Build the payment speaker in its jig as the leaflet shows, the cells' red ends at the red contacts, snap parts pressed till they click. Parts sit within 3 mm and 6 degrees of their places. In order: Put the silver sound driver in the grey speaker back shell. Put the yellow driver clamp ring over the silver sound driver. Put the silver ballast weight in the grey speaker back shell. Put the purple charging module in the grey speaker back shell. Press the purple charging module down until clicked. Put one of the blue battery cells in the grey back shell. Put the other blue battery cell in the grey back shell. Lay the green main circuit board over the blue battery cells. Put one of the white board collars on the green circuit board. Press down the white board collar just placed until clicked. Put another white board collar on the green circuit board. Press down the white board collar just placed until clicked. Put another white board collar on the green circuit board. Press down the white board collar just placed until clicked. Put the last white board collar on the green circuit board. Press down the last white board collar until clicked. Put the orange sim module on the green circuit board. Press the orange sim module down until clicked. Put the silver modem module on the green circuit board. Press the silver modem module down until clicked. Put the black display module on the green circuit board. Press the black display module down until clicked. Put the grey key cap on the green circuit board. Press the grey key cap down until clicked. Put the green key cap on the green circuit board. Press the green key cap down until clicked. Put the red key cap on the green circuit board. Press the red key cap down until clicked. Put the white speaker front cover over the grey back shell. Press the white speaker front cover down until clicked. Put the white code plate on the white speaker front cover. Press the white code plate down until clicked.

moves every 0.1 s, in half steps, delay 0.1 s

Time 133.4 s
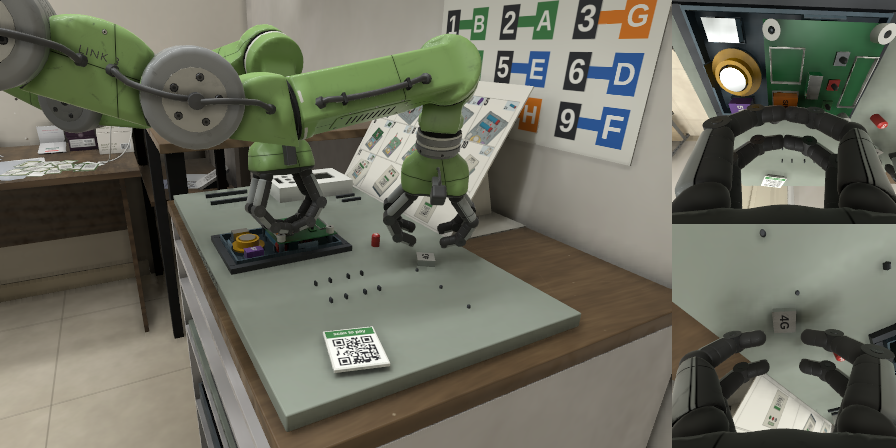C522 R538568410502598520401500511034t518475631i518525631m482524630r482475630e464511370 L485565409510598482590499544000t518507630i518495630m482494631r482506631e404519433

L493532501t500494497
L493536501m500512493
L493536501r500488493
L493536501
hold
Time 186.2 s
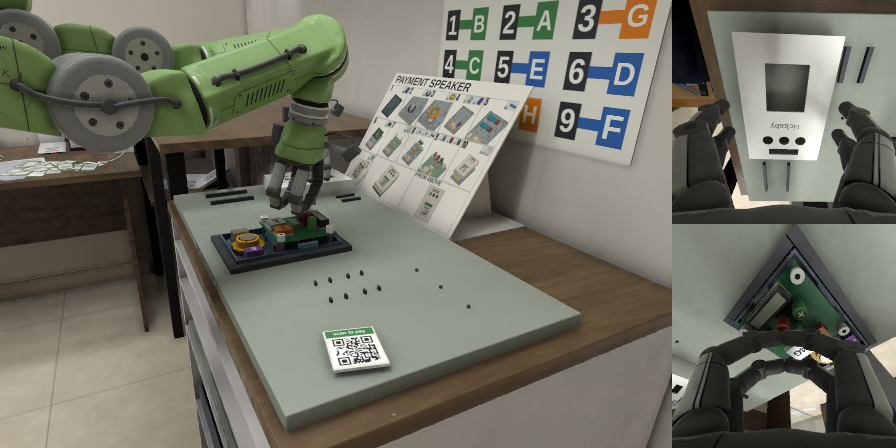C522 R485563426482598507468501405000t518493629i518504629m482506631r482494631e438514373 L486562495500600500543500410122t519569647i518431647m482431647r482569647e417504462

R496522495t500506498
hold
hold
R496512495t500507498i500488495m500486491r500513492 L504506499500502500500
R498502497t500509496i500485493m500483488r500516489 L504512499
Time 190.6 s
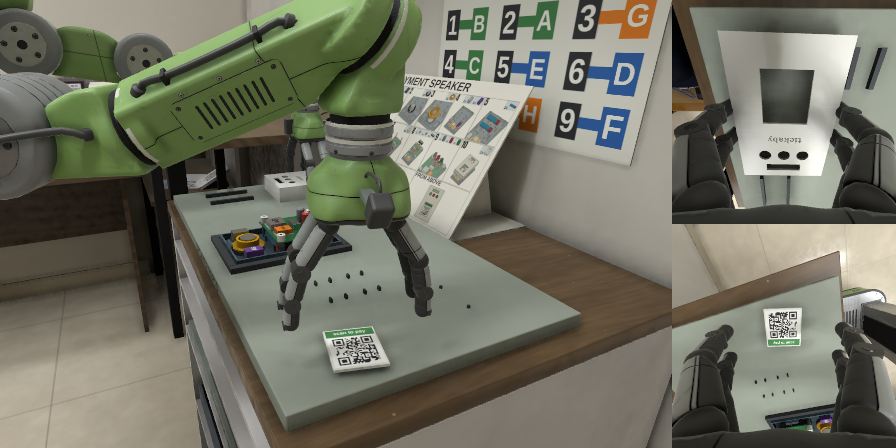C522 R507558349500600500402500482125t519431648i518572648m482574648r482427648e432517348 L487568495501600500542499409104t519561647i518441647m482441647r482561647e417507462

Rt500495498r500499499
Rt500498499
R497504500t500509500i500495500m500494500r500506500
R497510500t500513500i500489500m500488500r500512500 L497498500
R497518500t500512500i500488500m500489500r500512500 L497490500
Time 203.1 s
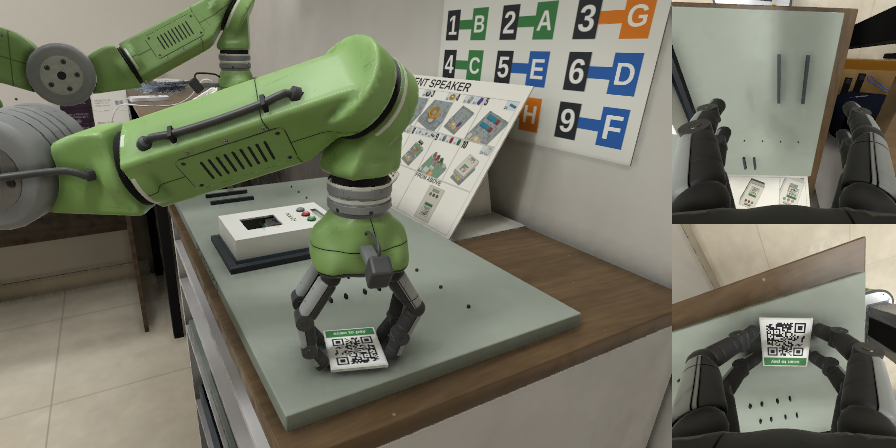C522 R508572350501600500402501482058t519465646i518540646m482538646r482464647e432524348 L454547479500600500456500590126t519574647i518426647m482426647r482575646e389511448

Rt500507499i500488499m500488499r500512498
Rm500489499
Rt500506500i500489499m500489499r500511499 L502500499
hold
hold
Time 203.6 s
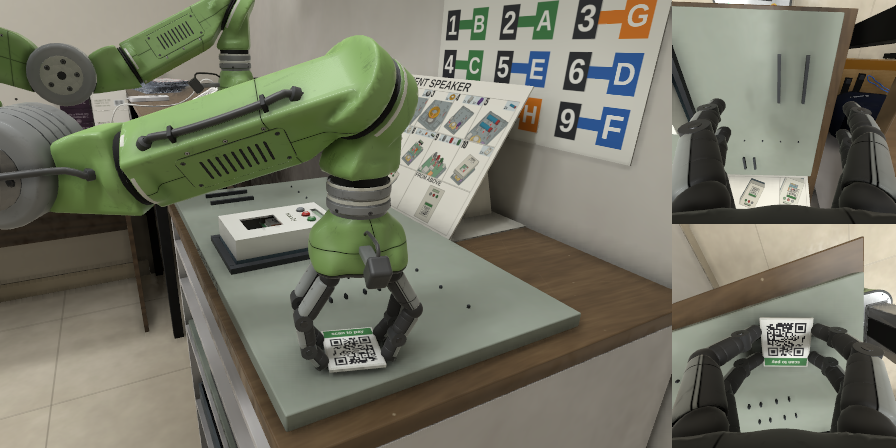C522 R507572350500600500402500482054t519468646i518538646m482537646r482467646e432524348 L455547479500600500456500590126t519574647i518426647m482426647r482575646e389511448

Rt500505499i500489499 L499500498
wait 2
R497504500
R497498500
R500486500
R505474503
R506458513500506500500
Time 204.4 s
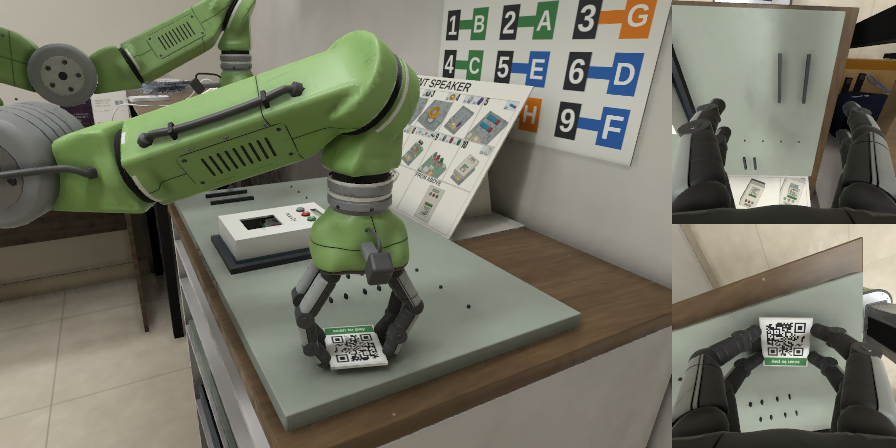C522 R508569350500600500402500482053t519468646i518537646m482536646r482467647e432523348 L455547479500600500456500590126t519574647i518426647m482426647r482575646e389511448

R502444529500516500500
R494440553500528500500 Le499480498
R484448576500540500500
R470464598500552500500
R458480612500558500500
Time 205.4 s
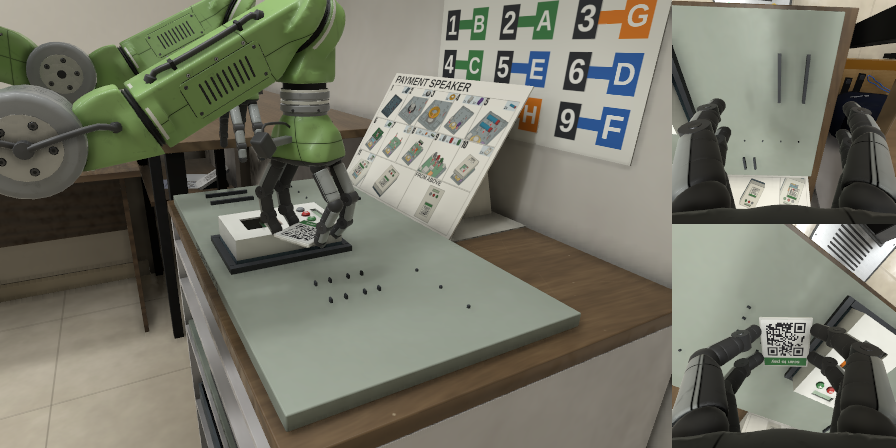C522 R489555396500600499422501562053t519468646i518537646m482536646r482466647e427521359 L455547479500600500456500590126t519574647i518426647m482426647r482575646e389511448

R430500598503560500500
R439504584503552500500
R451506564501540502500
R467506539501526502500
R479506519501516502500
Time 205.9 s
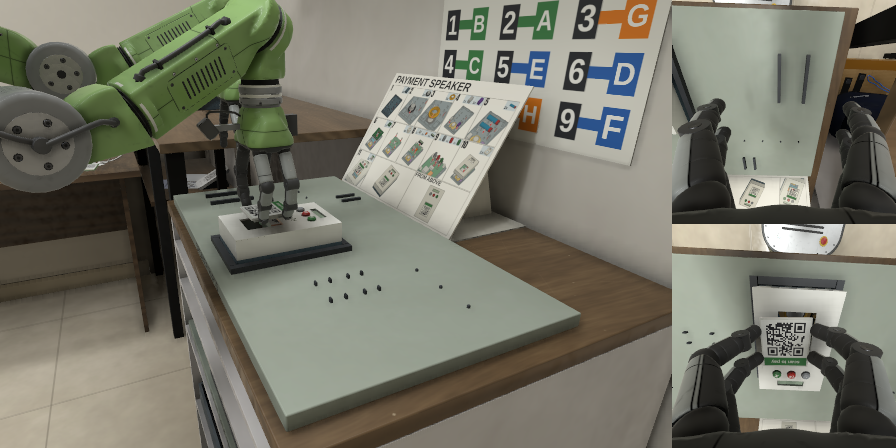C522 R475556414500600499452501588053t519468646i518537646m482536646r482466647e424521364 L455547479500600500456500590126t519574647i518426647m482426647r482575646e389511448

hold
R497500500
hold
hold
hold
hold
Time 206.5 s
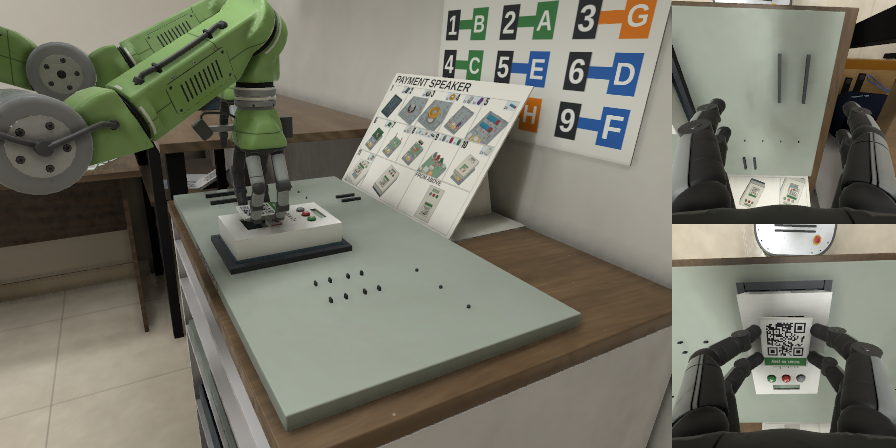C522 R474557416500600499456500590053t519468646i518537646m482536646r482466647e424522364 L455547479500600500456500590126t519574647i518426647m482426647r482575646e389511448

hold
R499500498498498501500
R500504500497496502500
R500506500
R499508498498498501500e501496502
R499510498e500496500
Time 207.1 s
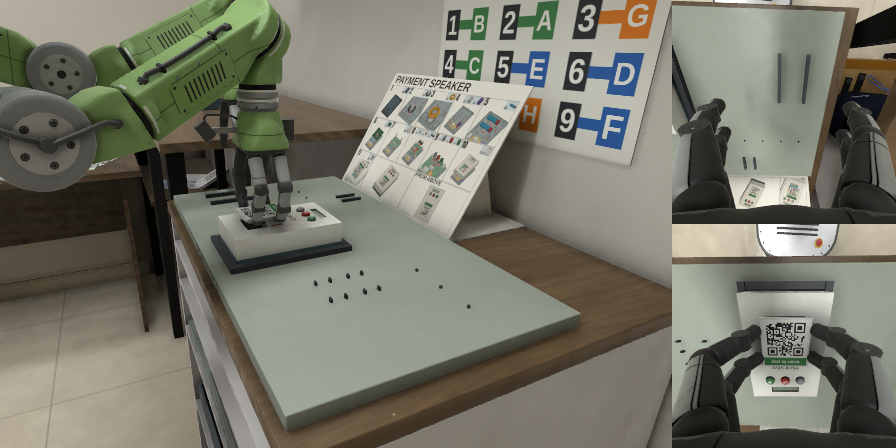C522 R474558416498600498454501589053t519468646i518537646m482536646r482466647e424521365 L455547479500600500456500590126t519574647i518426647m482426647r482575646e389510448

R497510500t500505499i500493499m500492499r500508498e499500498
R497508500t500502500i500498500m500497500r500503500e499502498
Rt500499500i500501500m500501500r500499500e498498497 Le501502502
R498502497t500499500i500501500m500502500r500499500
Rt500498500i500502500m500503500r500498500
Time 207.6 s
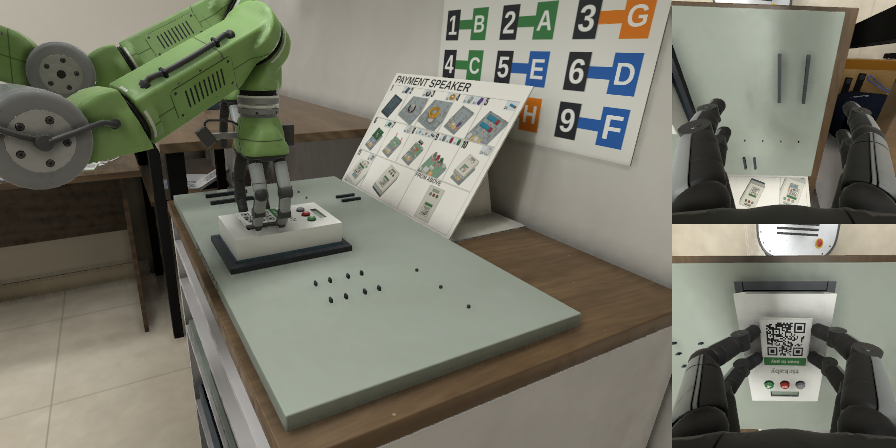C522 R474560416498600498454501589056t519466647i518538646m482537646r482465647e424521365 L455547479500600500456500590126t519574647i518426647m482426647r482575646e389510448

R499502498t500498500i500503500m500503500r500498500
Rt500497500i500503500m500504501r500497500
Ri500501500m500505501r500496500
Ri500499500m500506501
Ri500498500m500507501r500499500
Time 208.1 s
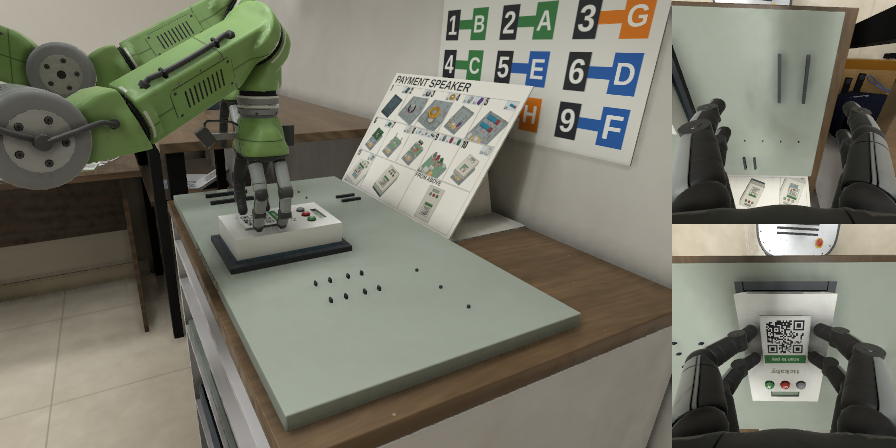C522 R474560416498600498454501589062t519463647i518540646m482537646r482461647e424521364 L455547479500600500456500590126t519574647i518426647m482426647r482575646e389511448

R497498500
R497494500m500508501
R497490500m500506500
R499488498t500503500i500497500m500498500r500503500
R499492498t500508500i500492500m500490500r500508500
R499496498t500512500i500488500m500489500r500512500
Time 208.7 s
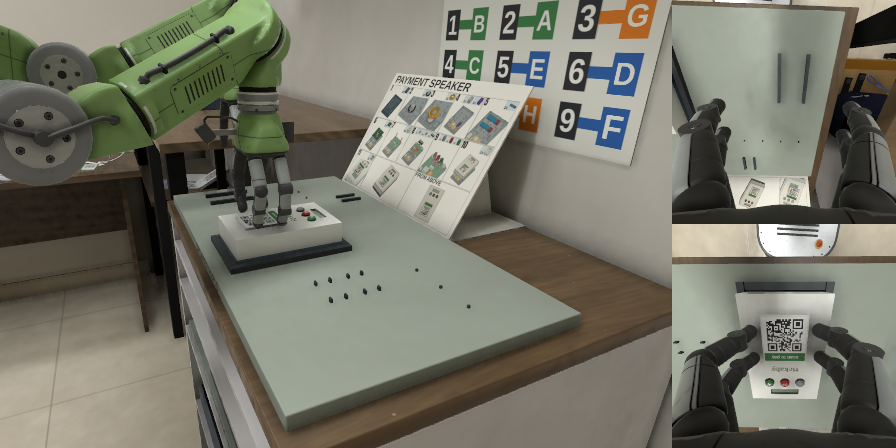C522 R474558416498600497454501589058t519464647i518538646m482543647r482462647e424519365 L455547479500600500456500590126t519574647i518426647m482426647r482575646e389511448

R499498498502498499500t500510500i500488500m500488500r500512500
Ri500495500m500488500r500506500
R496500498502500499500i500495500m500493500r500505500
Rm500494500
R496500498502500499500t500503499i500496499m500496499r500505499
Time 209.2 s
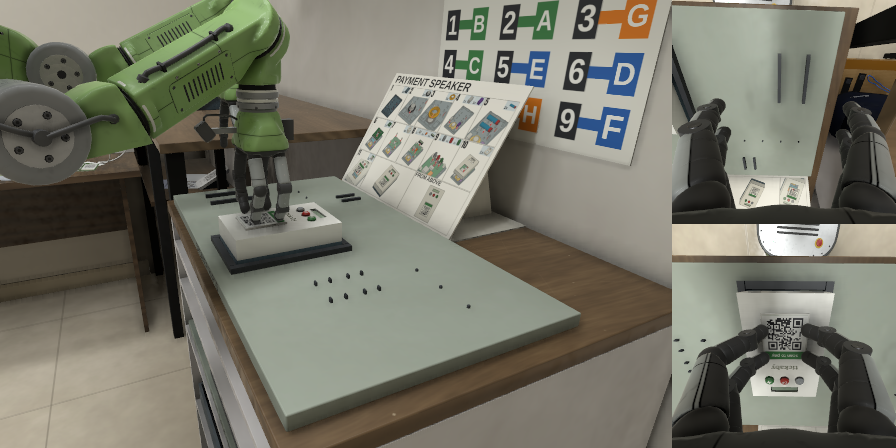C522 R474558416499600498454501589034t519476647i518526647m482528647r482475647e423520364 L455547479500600500456500590126t519574647i518426647m482426647r482575646e389511448

Rt500501500i500499500r500501500
R497500500502500499500m500498500
Rt500499500
R499500498502500499500t500499500r500499500
hold
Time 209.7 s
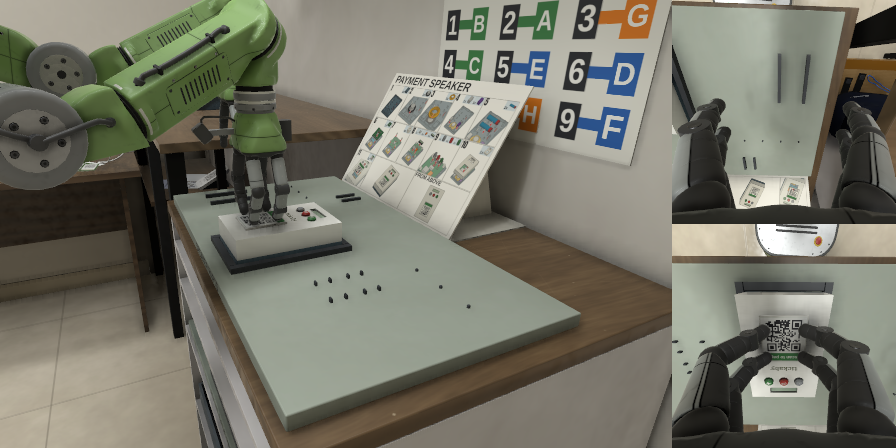C522 R473558416500600499454500589032t519477647i518524646m482524647r482477647e423521364 L455547479500600500456500590126t519574647i518426647m482426647r482575646e389511448

R499502498
R499504498
R497506500
R498510497
R496518495
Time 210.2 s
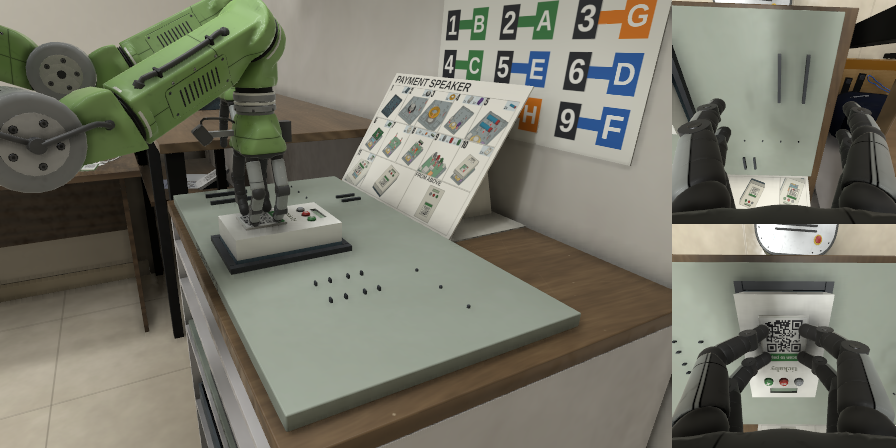C522 R473559416500600500454500589032t519476646i518524646m482523647r482476647e423522363 L455547479500600500456500590126t519574647i518426647m482426647r482575646e389511448

R496526495m500501500
R495530494
R495532494i500500501
R495532494t500504500i500494500m500494499r500506499
Rt500510497i500485496m500484495r500516495
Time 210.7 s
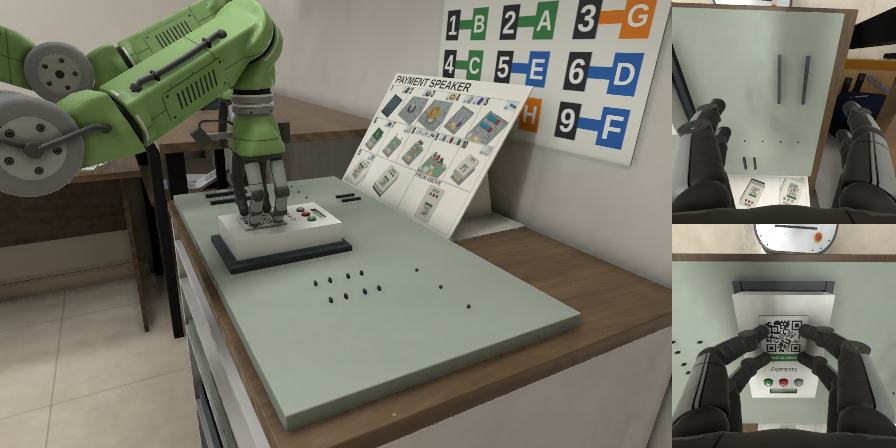C522 R473559416501600501454500589032t519476646i518524646m482523646r482475646e423522363 L454547479501600500456500590126t519574647i518426647m482426647r482575646e389511448

Rt500518494i500475491m500474490r500526490
Rt500520493i500473490m500477490r500524490
R493524501t500515496i500486494m500488495r500512495
R491514505t500507499i500501501m500499500r500501500
R494498505t500493504i500517507m500512504r500489504
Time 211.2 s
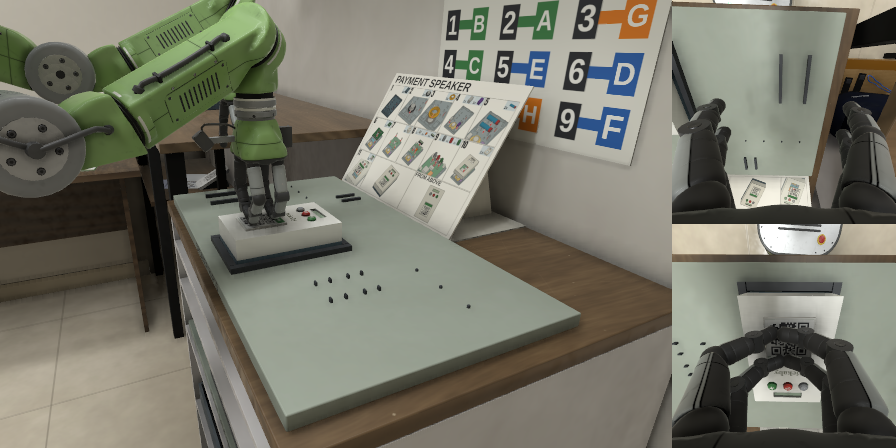C522 R474561415501600499454501589000t519488641i518500637m482505640r482494640e423522364 L455547479500600500456500590126t519574647i518426647m482426647r482575646e389511448

R500484500t500486506i500525509m500520506r500481506
R510468487t500490505i500518506m500516505r500485505
R526454462t500489503i500515503m500514503r500486503
R542450434t500489500i500514501m500514501r500486501
R558456409t500485500i500517501m500517501r500483501
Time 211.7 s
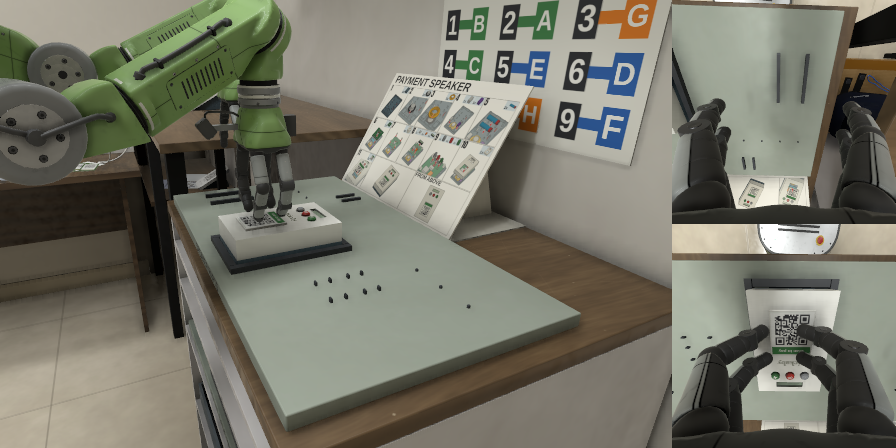C522 R476555413500600500454500589032t518475647i518523646m482523646r482477646e423519363 L455548480500600500456500590126t519574647i518426647m482426647r482575646e389511448

R570468394t500483500i500518500m500518500r500482500
R575484385t500482500i500518500m500518500r500482500
R574494381t500482500i500519500m500519500r500481500
R573498379t500483500i500519500m500519500r500481500
R565498382t500483500i500519500m500519500r500481500
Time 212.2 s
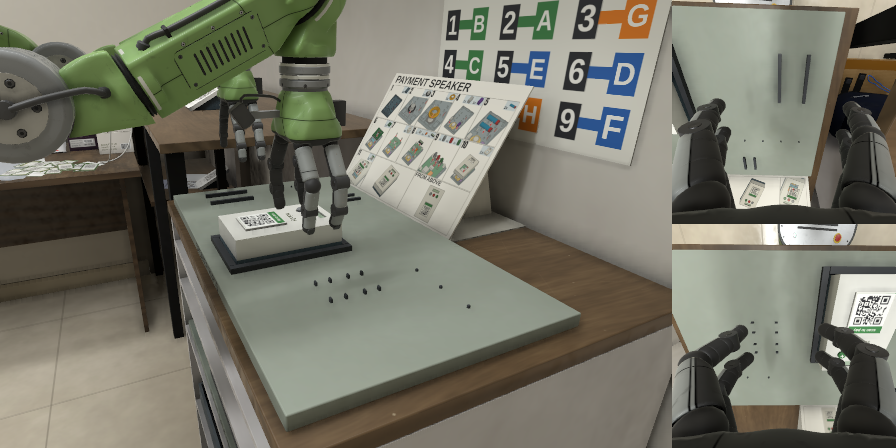C522 R497548383499600501454499589090t518446647i518553647m482552647r482447647e430511355 L455547479500600500456500590126t519574647i518426647m482426647r482575646e389511448

R547500392t500484500i500518499m500518499r500482499
R526500411t500488499
R507500438
R494500467i500502500m500502500r500498500
R492498486t500499500
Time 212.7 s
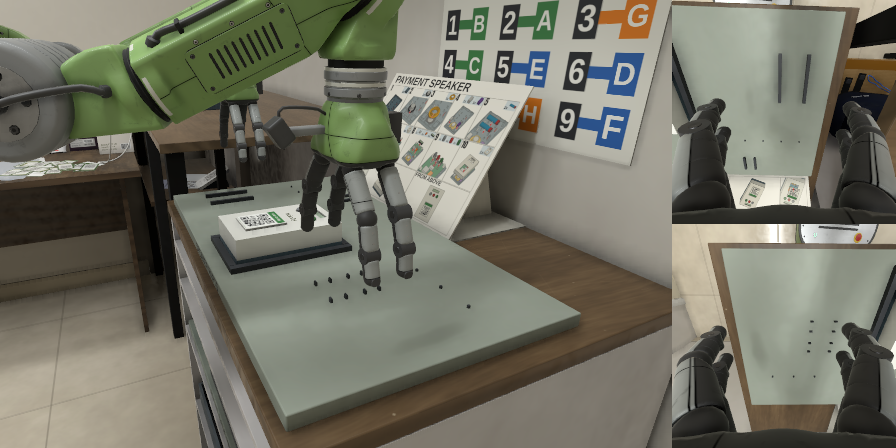C522 R506548361500600501454499589126t518427646i518573646m482573646r482427646e434510351 L455547479500600500456500590126t519574647i518426647m482426647r482575646e389511448

hold
hold
hold
hold
hold
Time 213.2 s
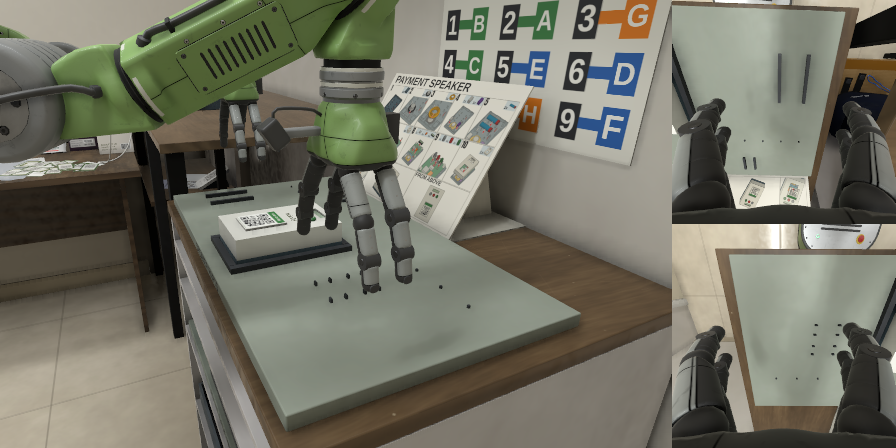C522 R506548359500600500454500589126t518426646i518574646m482574646r482426646e433510351 L455547479500600500456500590126t519574647i518426647m482426647r482575646e389511448

hold
hold
hold
hold
hold
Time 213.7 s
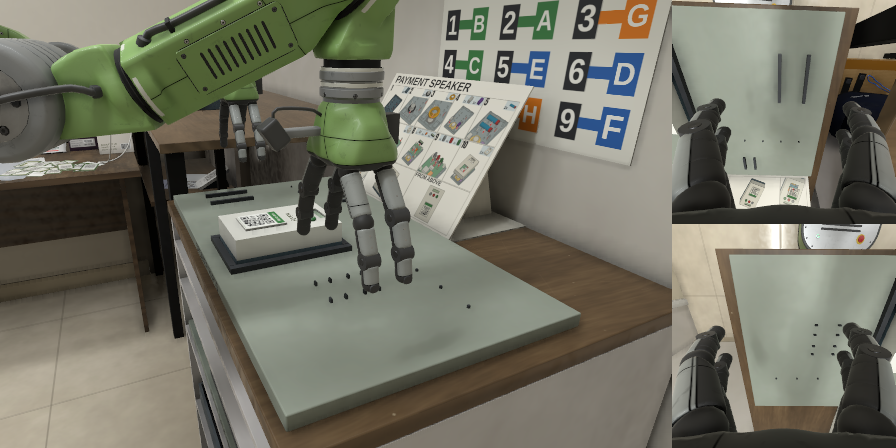C522 R505548359500600500454500589126t518426646i518574646m482574646r482426646e433510351 L455547479500600500456500590126t519574647i518426647m482426647r482575646e389511448

hold
hold
hold
hold
hold
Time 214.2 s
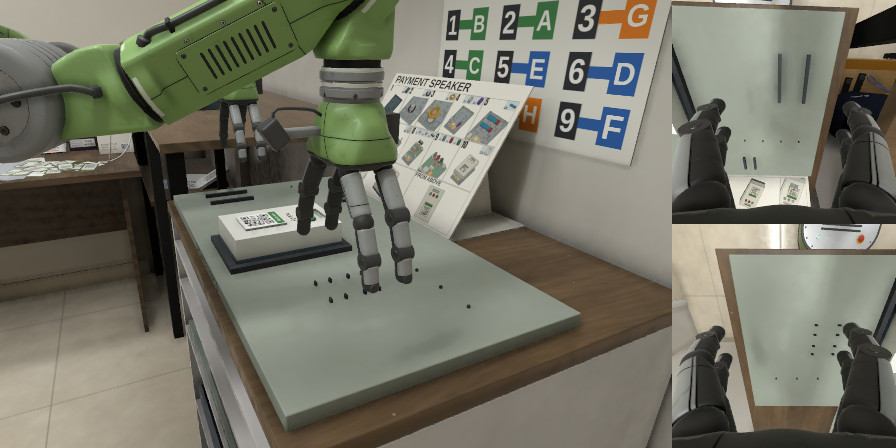C522 R505548359500600500454500589126t518426646i518574646m482574646r482426646e433510351 L455547479500600500456500590126t519574647i518426647m482426647r482575646e389511448

done
